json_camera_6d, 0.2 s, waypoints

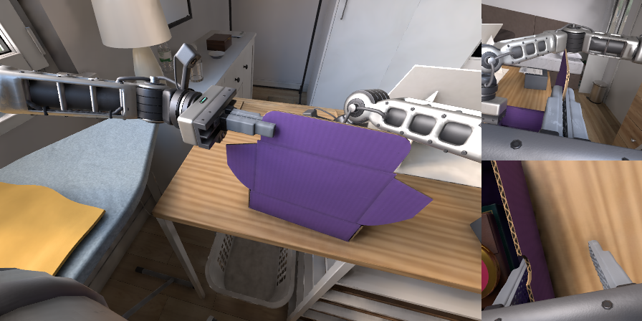R 196 26 551, -23 63 74, 37 -65 66, 64. L 41 -50 308, 93 25 -27, -37 67 -64, 2. Base. Head 22 44. Camera 1237, 0 -72 -69
{"right": {"position": [0.196, 0.026, 0.551], "rotation": [-0.900, -0.427, 0.087, 0.372, -0.651, 0.662], "gripper": 0.064}, "left": {"position": [0.041, -0.050, 0.308], "rotation": [-0.017, -0.696, -0.718, -0.366, 0.673, -0.643], "gripper": 0.002}, "base": [0.000, 0.000, 0.000], "head": [0.385, 0.769]}

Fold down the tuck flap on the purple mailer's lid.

{"right": {"position": [0.196, 0.035, 0.560], "rotation": [-0.903, -0.421, 0.088, 0.372, -0.663, 0.650], "gripper": 0.064}, "left": {"position": [0.042, -0.052, 0.310], "rotation": [-0.008, -0.706, -0.708, -0.358, 0.663, -0.657], "gripper": 0.000}, "base": [0.000, 0.000, 0.000], "head": [0.385, 0.769]}
